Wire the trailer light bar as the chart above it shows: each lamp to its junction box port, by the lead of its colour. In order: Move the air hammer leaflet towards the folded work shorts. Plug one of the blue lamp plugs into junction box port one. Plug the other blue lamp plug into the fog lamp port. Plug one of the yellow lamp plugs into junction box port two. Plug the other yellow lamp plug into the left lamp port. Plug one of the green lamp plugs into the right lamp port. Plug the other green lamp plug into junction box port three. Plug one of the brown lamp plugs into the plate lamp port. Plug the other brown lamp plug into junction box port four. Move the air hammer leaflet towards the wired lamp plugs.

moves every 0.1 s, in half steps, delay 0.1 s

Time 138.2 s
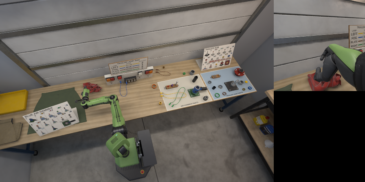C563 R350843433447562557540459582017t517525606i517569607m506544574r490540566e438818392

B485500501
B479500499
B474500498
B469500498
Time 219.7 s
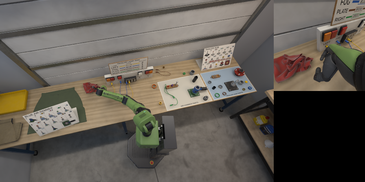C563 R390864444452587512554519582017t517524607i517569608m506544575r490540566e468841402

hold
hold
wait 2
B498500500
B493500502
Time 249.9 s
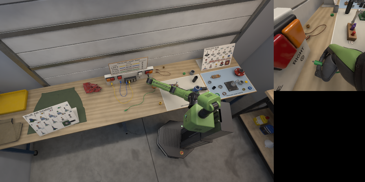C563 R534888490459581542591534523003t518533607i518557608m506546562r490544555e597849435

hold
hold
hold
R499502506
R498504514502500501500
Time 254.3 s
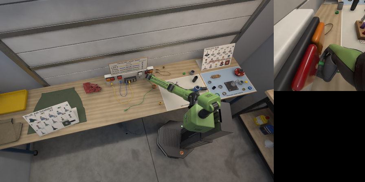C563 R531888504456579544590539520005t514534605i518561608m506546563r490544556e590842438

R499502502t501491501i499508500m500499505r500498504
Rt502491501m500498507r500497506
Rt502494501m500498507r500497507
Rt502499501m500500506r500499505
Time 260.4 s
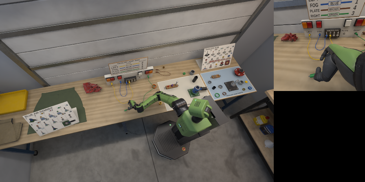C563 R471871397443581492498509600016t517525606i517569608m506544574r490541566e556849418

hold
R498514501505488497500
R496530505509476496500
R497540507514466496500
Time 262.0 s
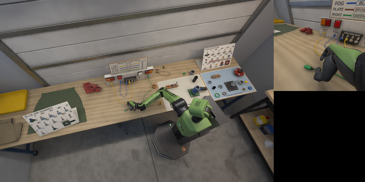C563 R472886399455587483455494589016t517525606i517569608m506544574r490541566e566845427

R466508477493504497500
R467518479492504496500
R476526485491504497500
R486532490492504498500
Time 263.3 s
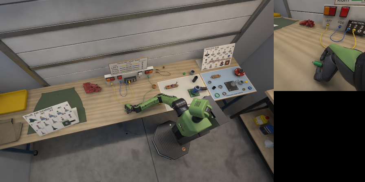C563 R463897394457587476459505591016t517525606i517569607m506544574r490541566e562855414

Ri500496500
Ri500496501
Ri500496501
Rt500501500i500496501
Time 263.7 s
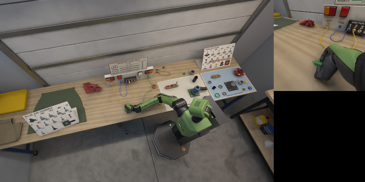C563 R463897394458587476459505591010t517530606i518565607m506544574r490541566e562855414

Rt500502500i500496500
Rt500503500i500495500
Rt500504500
Rt500499500i500496501
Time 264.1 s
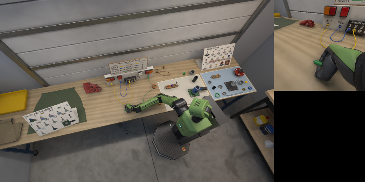C563 R463897394458587476459505591006t517532607i518561607m506544574r490541566e562855413

R502502499t500500499i500499500
Rt501503498i501497499m500500498r500500498
Rt501507497i501496497m500500497r500500497
Rm500500497
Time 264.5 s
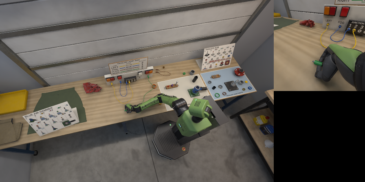C563 R463897394458587476459505591005t517532606i518559607m506544574r490541566e562855414

Rt501506498i501494498m500500497r500500497
Rt500504499i500496499m500500497r500500497
Rt500502499i500498500m500500497
Rt500503499i500497499m500500497r500500497
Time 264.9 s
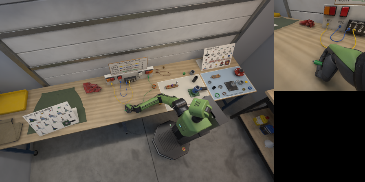C563 R463897394458587476459505591003t518533606i519559607m506544570r490541562e562855413

Rt501504498m500500497
R500498500t501506498i501494498r500501498
R500482500503500501500t501511495i502490495
R502464499504502502500t502514492i503486492m500501499r500501499
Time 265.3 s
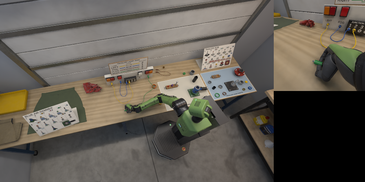C563 R463897393458587476459505591003t518533606i518559607m506544566r490541559e562855414

R509452496499512503500t501510495i502491495m500501498r500501498
R519452489494522502500t501507497i501493497m500501498
R529456486488530501500t501508497i502492496r500501498
R535460484486536500500t502510495i502490494m500500499
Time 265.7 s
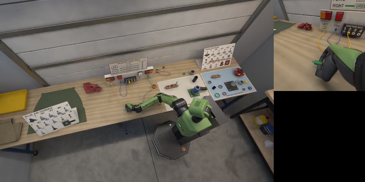C563 R465888393455587479467505594003t517534606i519558607m506545564r490542557e561854415

R537466487486536500500t502512494i503488493
R534472489488530501500t502514493i502487492
R522484493493518500500t502515492i500485491
R508494497t504517491i498484490
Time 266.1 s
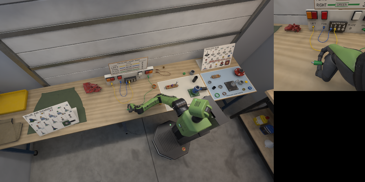C563 R473881390449584483490514598002t516535606i524557607m506545563r490543556e560855413

Rt504515492i500486491
Rt504510495i501490494m500500499r500501499
Rt503507497i501493496
B501500498
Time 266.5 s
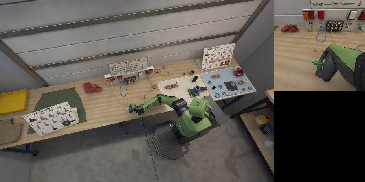C563 R473880390449584483493515599002t517534606i519558607m506545563r490543556e560855412

B504500489
Rr500499501 B508500475
R498500501500500500500 B513500460
R500500503 B518499448
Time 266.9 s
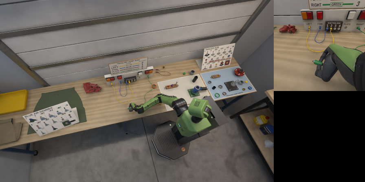C563 R474880394448584485496515599003t518534606i518558607m506545562r490544555e561855414

B521499437
B523499430
R501500501500500500500 B525498426
B526498424
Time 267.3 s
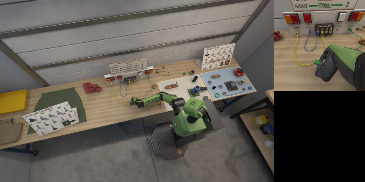C563 R478880416446584494513515598003t518534606i518558607m506545562r490543556e567855420

B525498425
B523498430
B521499437
B519499446
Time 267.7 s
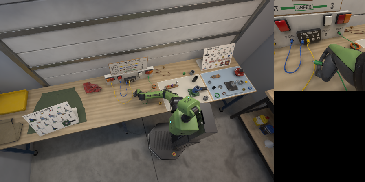C563 R490880442447584506535515593003t518534606i518558607m506545562r490543556e578855427

B515499457
R498500499 B510499469
B505500485
R499498497
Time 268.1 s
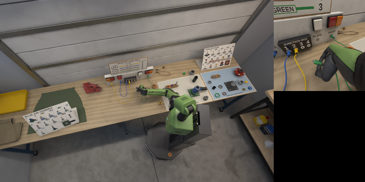C563 R499881456448584513546515587003t518534606i518558607m506545562r490543556e584855429

R499498497
hold
hold
R499500502500502500500
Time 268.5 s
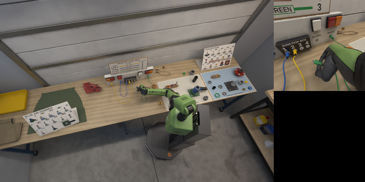C563 R499880456448584513547515587003t518534606i518558607m506545562r490543556e584855429

R491504511497512503500
R484510521493524506500
R476514531490534509500
R471516535488540512500t500507497
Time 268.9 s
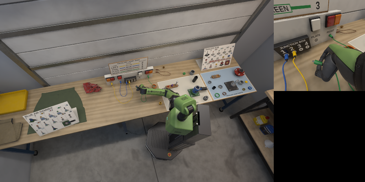C563 R497881459447583516554519582003t518534606i518558607m506545562r490543556e580855428

R467516536485546513500
R467516531484550511500t501509496i502490494m500500501
R467514525484548511500t501511495i502489493
R469512517487544510500t502513494i503487492
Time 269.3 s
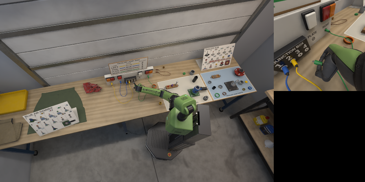C563 R490885466447581525575531558003t518534606i518558607m506545562r490543556e567856426

R474510510488538508500t502514493i503486491
R478508506489532504500i503487492
R480506500492526503500t502509496i502491495m500501499r500501499
R483502499494520504500t501507497i501493496
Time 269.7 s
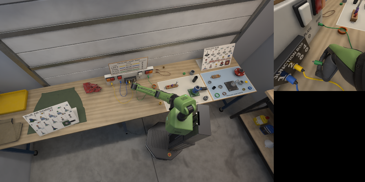C563 R485887469450581531585540534002t517534606i518558607m506545563r490543556e554853423

hold
R498500499
R500500500500500500500
R500500500
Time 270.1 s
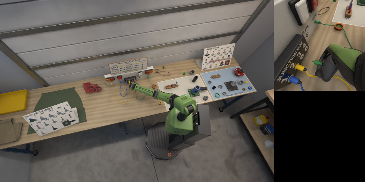C563 R483888469452581534588542523003t517534606i518558607m506546562r490544555e550852423

hold
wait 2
R500500509503504503500
R499500517504506506500
R498500525
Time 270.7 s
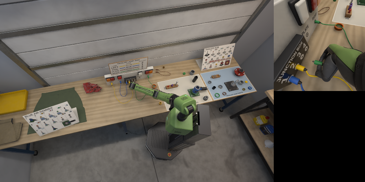C563 R482888470452581534588543522003t517534606i518558607m506546562r490544555e550852423

R494500528502500501500
R494498528
R496498524
R496500520
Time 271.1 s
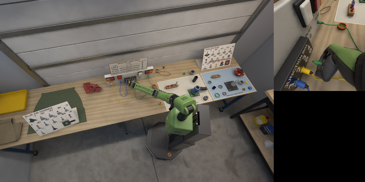C563 R482888475451579537587544521003t517534606i518558607m506546562r490544555e549850425

R497500516
R496498514500500500500
R497500512
R498500510
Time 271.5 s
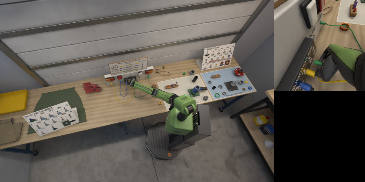C563 R481888480451579537587544521003t517534606i518558607m506546562r490544555e547848426

R499498508
R498496510
R495498511t502509497i502490495m500499501r500499501
R494498515t502510496i502488494
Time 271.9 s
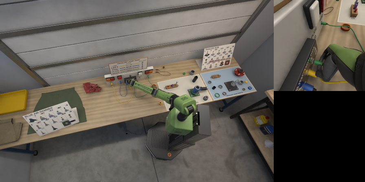C563 R480888481452579537587543521003t517534606i518558607m506546562r490544555e546847426

R493498516t503512495i503487493
R494496519t503514493i503485491
R493496521t504516492i504484490
R491496520i504483489
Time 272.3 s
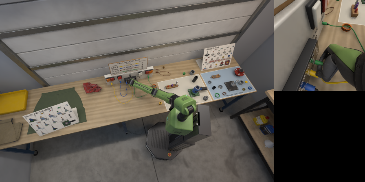C563 R480888482452579537588543521002t516535605i518559607m506545563r490543556e545846427

Rt503517491i503483490
R493494512501500503500
hold
hold
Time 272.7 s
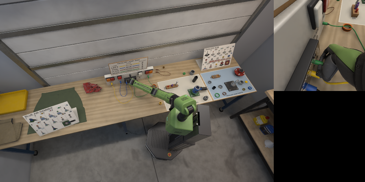C563 R480888483452579537588543521002t516536605i519559607m506545563r490543556e545845427

R492496514503498503500
R491498516504498506500
R492498518
R491498520
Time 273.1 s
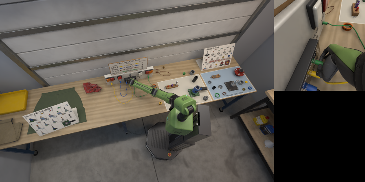C563 R480888483451578538587545521001t516536605i519559607m506545563r490543556e545846427

R491498520
R490498522
hold
hold
hold
